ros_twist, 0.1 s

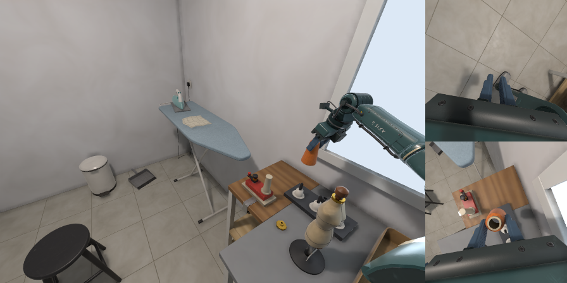R 515 -591 1093, 35 0 -94, 4 -100 1, 39. L 61 353 487, 22 -1 -98, 49 -86 12, 15. Base. Camera 114 -29 1450, 81 -28 -51, -33 -95 0

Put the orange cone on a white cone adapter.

right_twist: {linear: {x: -0.010, y: 0.004, z: -0.073}, angular: {x: 0.00, y: 0.00, z: 0.00}}
right_gripper: {position: 0.034}
left_twist: {linear: {x: 0.000, y: 0.000, z: 0.000}, angular: {x: 0.00, y: 0.00, z: 0.00}}
left_gripper: {position: 0.015}
cmd_vel: {linear: {x: 0.000, y: 0.000}, angular: {z: 0.00}}
